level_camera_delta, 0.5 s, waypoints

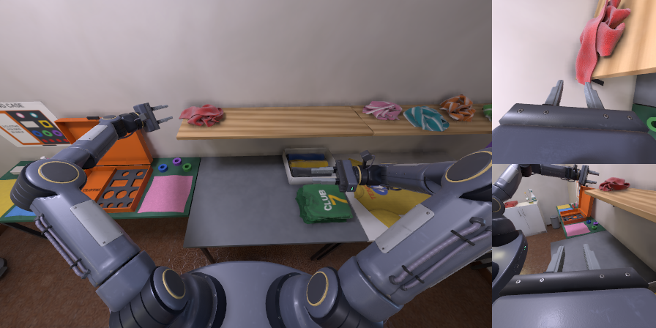R 256 480 372, -95 26 19, 19 0 98, 36. L -365 406 685, 54 21 81, 23 90 -38, 41. Base. Head 0 48. Camera 844, 0 74 67, 100 0 0

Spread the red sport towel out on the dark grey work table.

R500500500 L498554514546532522497 B500500500 E501500
